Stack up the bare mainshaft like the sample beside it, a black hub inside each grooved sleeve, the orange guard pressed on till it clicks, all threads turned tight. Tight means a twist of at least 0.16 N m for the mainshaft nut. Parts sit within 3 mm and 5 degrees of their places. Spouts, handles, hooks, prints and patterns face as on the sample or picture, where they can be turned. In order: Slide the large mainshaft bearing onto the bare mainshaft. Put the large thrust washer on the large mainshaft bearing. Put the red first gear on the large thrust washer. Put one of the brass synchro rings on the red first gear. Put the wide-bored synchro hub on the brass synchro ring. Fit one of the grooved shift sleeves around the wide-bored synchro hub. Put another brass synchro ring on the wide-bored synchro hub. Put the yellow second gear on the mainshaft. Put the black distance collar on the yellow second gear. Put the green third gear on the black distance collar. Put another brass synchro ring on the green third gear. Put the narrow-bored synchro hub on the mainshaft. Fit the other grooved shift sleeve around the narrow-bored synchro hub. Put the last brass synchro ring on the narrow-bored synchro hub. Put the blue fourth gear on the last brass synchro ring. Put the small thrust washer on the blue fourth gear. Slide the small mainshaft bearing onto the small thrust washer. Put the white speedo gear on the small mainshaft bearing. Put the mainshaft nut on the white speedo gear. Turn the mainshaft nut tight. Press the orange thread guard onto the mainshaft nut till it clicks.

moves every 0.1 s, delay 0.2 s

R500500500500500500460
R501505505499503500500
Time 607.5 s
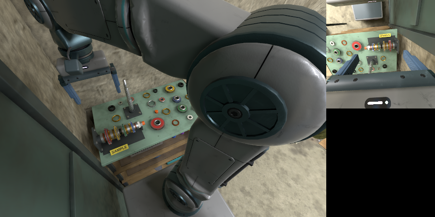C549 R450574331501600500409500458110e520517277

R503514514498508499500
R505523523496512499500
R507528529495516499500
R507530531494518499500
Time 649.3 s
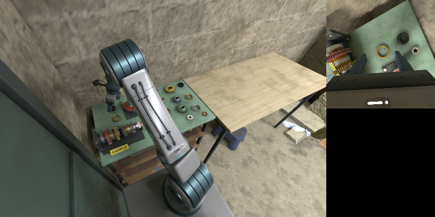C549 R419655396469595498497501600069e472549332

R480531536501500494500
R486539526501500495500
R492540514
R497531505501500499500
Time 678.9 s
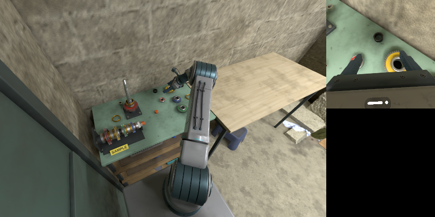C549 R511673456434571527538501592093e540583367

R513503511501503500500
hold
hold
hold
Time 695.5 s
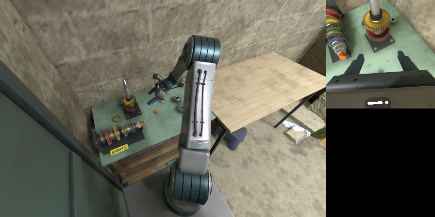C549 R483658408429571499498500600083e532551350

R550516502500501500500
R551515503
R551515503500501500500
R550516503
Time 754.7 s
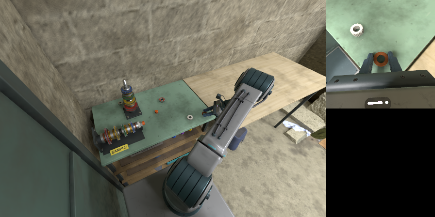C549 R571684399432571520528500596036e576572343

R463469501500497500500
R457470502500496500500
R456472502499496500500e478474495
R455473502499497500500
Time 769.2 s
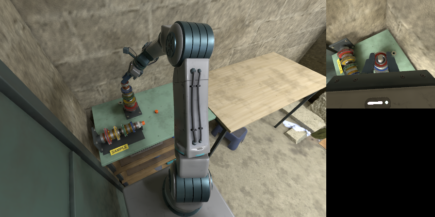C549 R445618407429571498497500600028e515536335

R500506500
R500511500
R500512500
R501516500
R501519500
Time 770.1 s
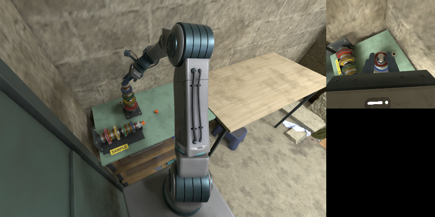C549 R444622408428569499497499600028e516537338

R501526500
R501523500
hold
hold
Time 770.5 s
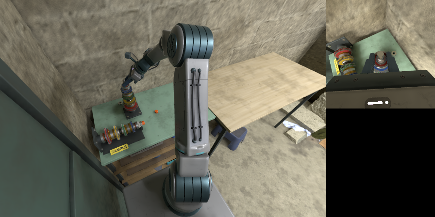C549 R445624408427569499497499600028e516538339

R499510501
R499499501
R499496500
R500496499
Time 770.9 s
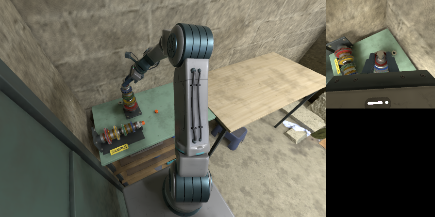C549 R445623407429570498497500600028e516538337

hold
hold
R514499501500500500521
R530499500
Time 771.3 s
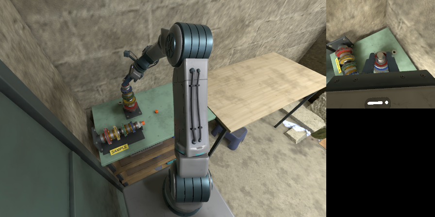C549 R445622407430571498497500600028e515537336

R543503499500501500500
R548509497500502500500
R549516495
R548522494500502500500
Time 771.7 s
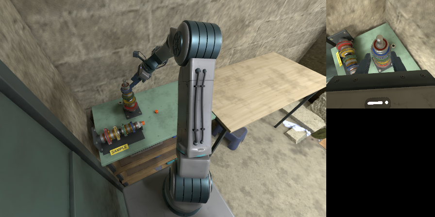C549 R461624406429571499499500600049e522535334

R546526494
R545527493500502500500
R545527492500502499500
R545527492500502499500
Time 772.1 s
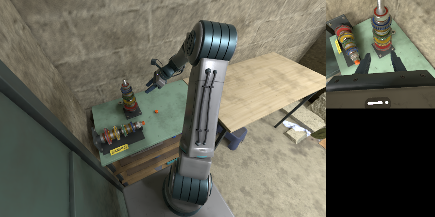C549 R482634403429570501501500600049e530536334

R545527492499502500500
R545527492499502500500e526511506
R545527492500502500500
R545527492500502500500
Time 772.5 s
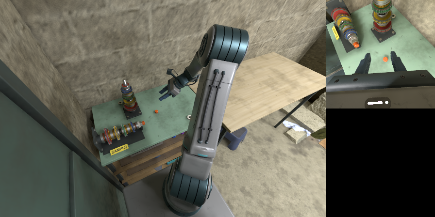C549 R501646399429571503505500600049e540540336

R545527493500502499500
R545527493500502499500
R545527492500503500500
R545527492500503500500
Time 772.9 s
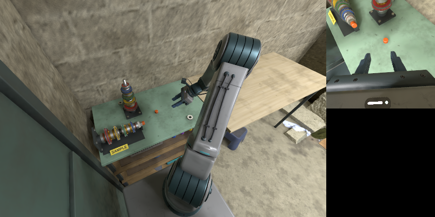C549 R521657396430571505508500600049e551546339

R545526492
R543525493500502500500
R537523494500502500500
R529518495
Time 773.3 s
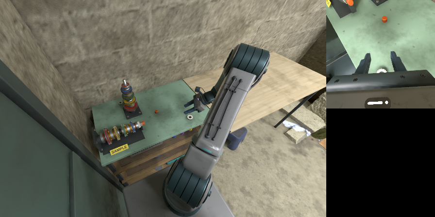C549 R540669392430571508511500599049e562554341

R516510497500501499500
hold
hold
hold
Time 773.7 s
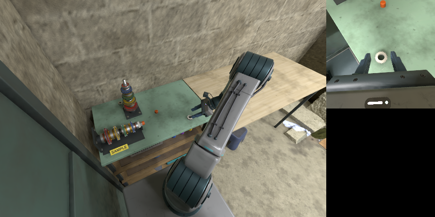C549 R548674390430571509513500599049e566558341

R495509500
R490519501
R490523501
R494521501
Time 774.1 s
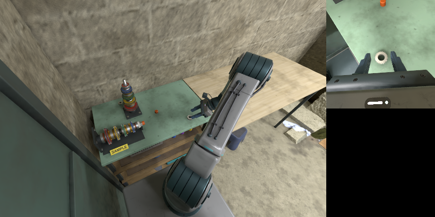C549 R546678391430571509513500599049e567561343

R497512500
R499504500
R500500500
R500500500
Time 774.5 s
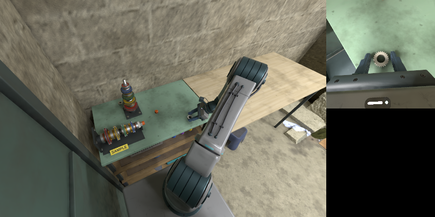C549 R544683391430571509513500599049e568565345

R500500500500500500460
R500500500500500500460
R500500500500500500460
hold
R499498500
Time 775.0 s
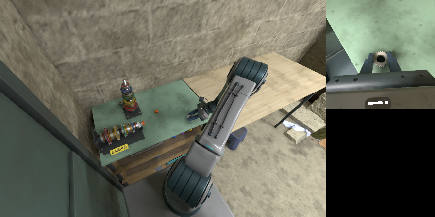C549 R544684391430571509513500599033e568565345

R495487501
R488475502500499500500
R476468503
R466466504500498500500
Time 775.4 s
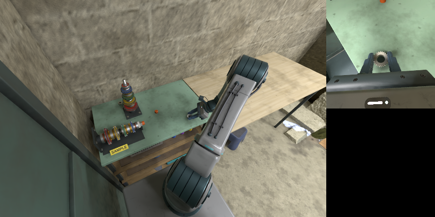C549 R542678391430571509512500599033e565560344

R460467505
R458468506500498501500
R458469506500498501500
R458470506500498500500
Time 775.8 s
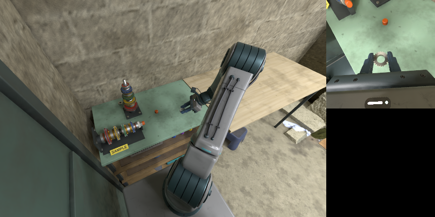C549 R526664394430571507510500600033e554549340

R458470506500498500500
R458469506500498501500
R458469506500498501500
R458469506500498500500
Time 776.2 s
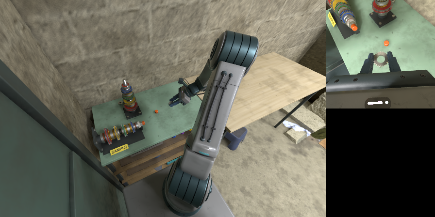C549 R508650397430571505507500600033e543541337

R458469507500498500500e481488491
R458470507500498500500e483490491
R459470506500498500500
R458469506
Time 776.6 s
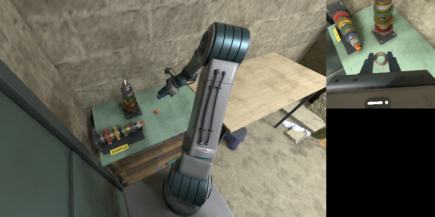C549 R489637400430571503504500600033e534536333

R457469506500498501500
R458469506500498501500
R459470506500498500500
R458470506500498500500
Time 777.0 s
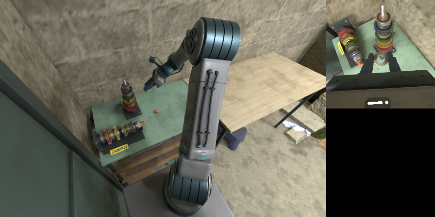C549 R471624403429571500501500600033e526533330

R457471507
R458474507500499501500
R464486505500498501500
R472498504
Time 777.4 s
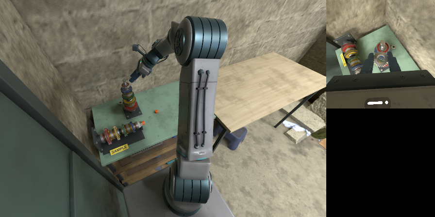C549 R453611406430571499499501600033e518533330

R484503503
R495501501501500500500
hold
hold
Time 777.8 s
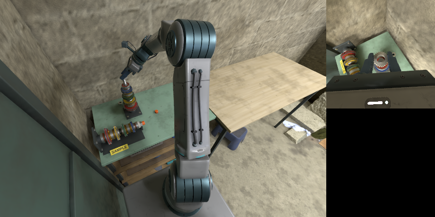C549 R445611407429571498497500600033e515534332

R500511500
R500521499
R500524500
R500522500
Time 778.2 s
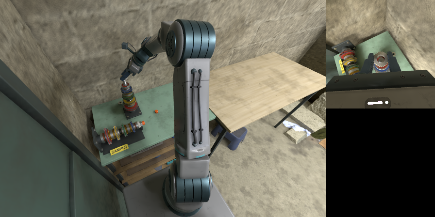C549 R445616407429571498497500600033e515535334

R500517500
R500511500
R501505500
hold
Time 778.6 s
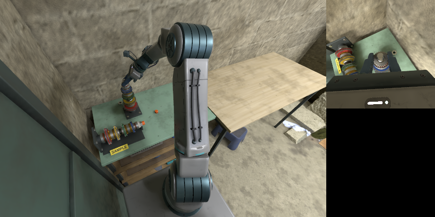C549 R445623407429571498497500600033e515537337

hold
R500500500500500500500
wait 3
R500500500500500500514
hold
R501500500
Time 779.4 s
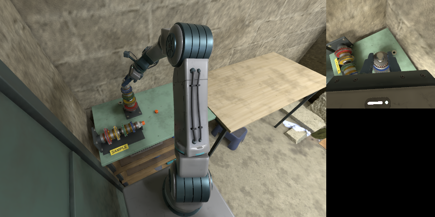C549 R445623407429571498497500600036e515537337

R512499501499499500500
R527499502499498500500
R539504508500497500500
R542512514500495500500
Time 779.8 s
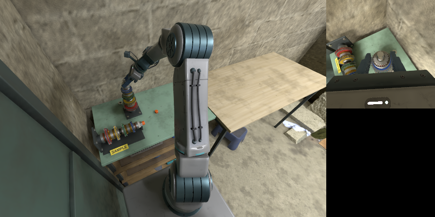C549 R448623407429571497496500600047e518537337

R527524522500493500500
R506536528500492500500
R491542531500492500500
R485542531500493500500
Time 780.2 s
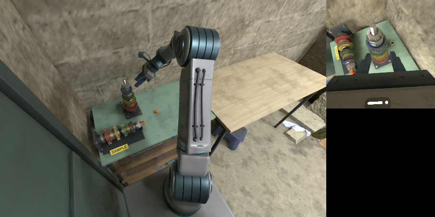C549 R462630414430570491488500599047e521547347

R484541531500493500500
R484541530500493500500
R482542528500493500500
R478541525501492500500
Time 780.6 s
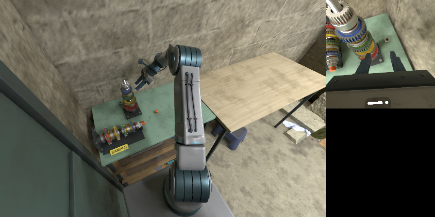C549 R456648428431571483476501597047e516570363

R469538514501491500500
R461533501501491500500
R456523488500492500500
R454516479500493500500
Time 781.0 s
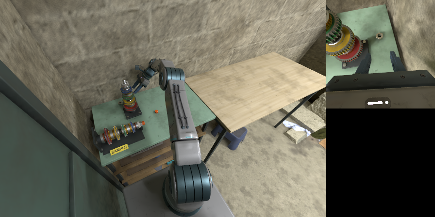C549 R445666435434571474463501593047e504596371

R459512478501494501500
R467509482501495501500
R481505490500497500500
R493501496
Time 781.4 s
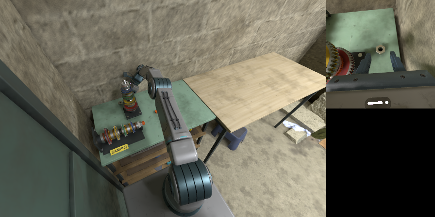C549 R427673428437571467454500589047e494602370

hold
hold
R496510499
R493520497
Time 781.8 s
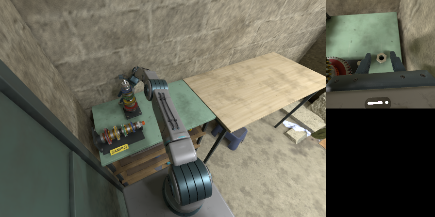C549 R423674426438571466452500588047e492602369

R494525497
R496520499
R499512499
R500504500
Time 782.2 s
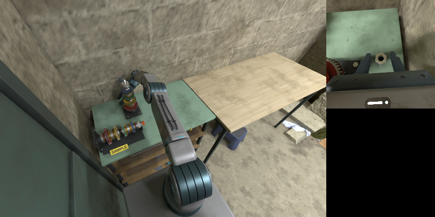C549 R421682425438571466452500588047e490609369

hold
R500500500
R500500500500500500460
R500500500500500501460
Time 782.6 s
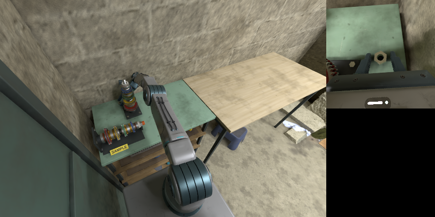C549 R421684425438571466452500588047e490610369

R500500500500500501460
R500500500500500500490
R500498500500500499490
R500485500500501500490
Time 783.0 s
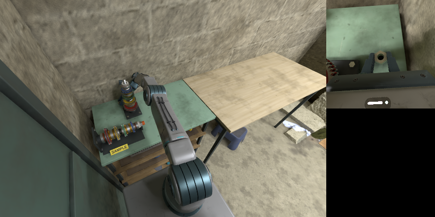C549 R421684425437570466452500588029e490610369

R500469500500503500500
R501455500501504500500
R501448499500505500500
R500445499500505500500
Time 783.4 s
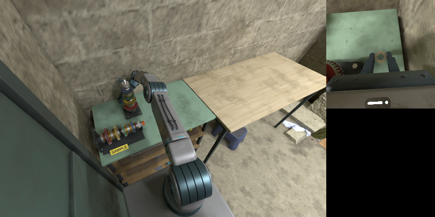C549 R421675425437571468455500589029e492598369

R500444499500505500500
R500445500500505500500
R501445500500505500500
R501445500499504500500
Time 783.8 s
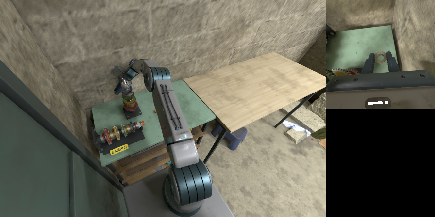C549 R421651425434571474462499593029e495579364

R500445499499504500500
R500446497500505500500
R501447493500506500500
R503452481500506500500
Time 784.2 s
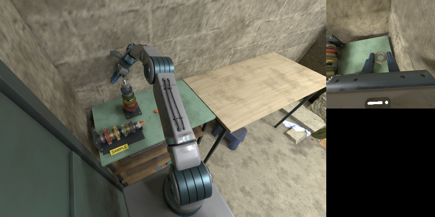C549 R421628425433571478469500595029e497566358

R505460469500506500500
R507472457500506500500
R510485456500506500500
R516496484500507500500
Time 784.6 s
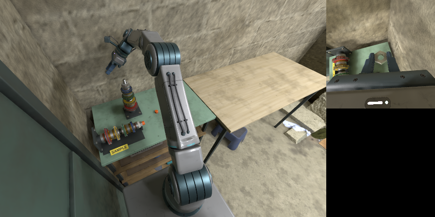C549 R422608415431571485478500598029e502545344

R523502515499508500500
R534509519499508500500
R542513505500507500500
R539510490501506500500
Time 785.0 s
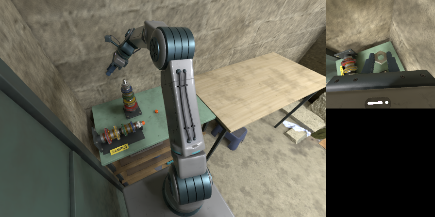C549 R430607411430571492489500599029e508539337

R529509485500504500500
R515506490
R505502496
hold
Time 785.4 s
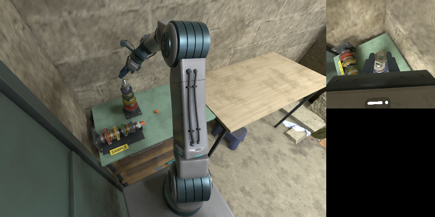C549 R445611408429570498497500600029e514534332

hold
R500503500500500499500
R500507500e502502503
R499508500e503502504
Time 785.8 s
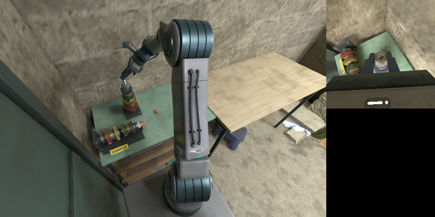C549 R446612407429570498497500600029e513534332

R500507500
R500504499
R500502500
hold
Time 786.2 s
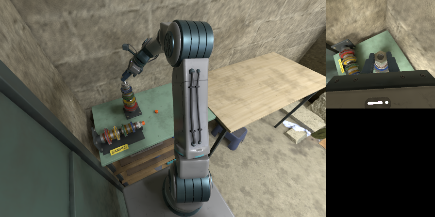C549 R445615407430571498497500600029e514535333

hold
R500504500
R500508500
R500509500
R500507500
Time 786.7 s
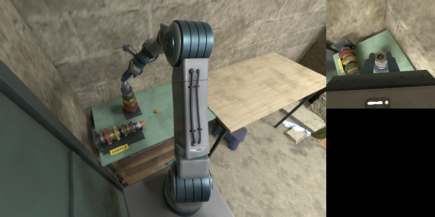C549 R446616407430571498497500600029e514535334

hold
hold
R500500500500500500500
hold
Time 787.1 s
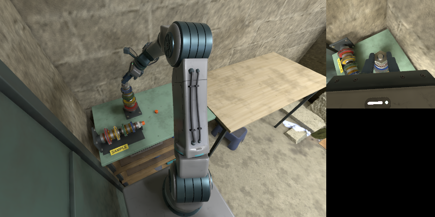C549 R445618407429571498497500600029e514536335

hold
hold
R500500500500500500516
hold
hold
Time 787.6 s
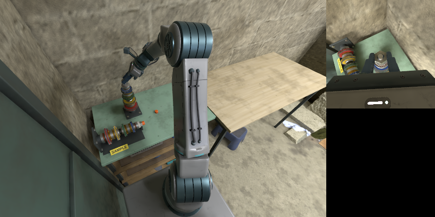C549 R446618407429571497497500600029e514536335

R500500500
hold
R499501500500500494500
R498502500501500486500
R497502500501500483500
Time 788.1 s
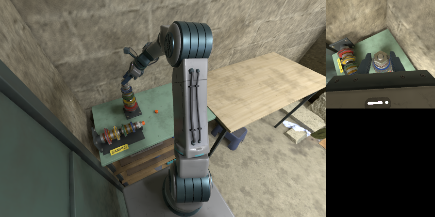C549 R446619407430571497497500600045e513536334

R499501500501500483500
R500500500501500483500
R499500500501500482500
R498501500501500482500
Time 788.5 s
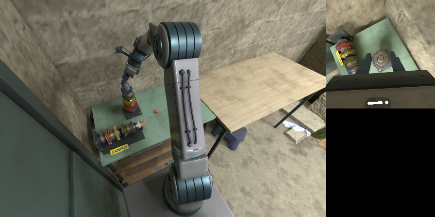C549 R445619407449586498497500600045e504535332

R499501500501500483500
R501500500501500483500
R502500499501501483500
R504501500500501482500
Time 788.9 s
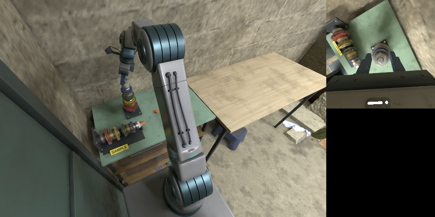C549 R445619407474596499496500600045e495537331

R506501500500499483500
R505501500502481489500
R503500500502460495500
R502499500501449499500
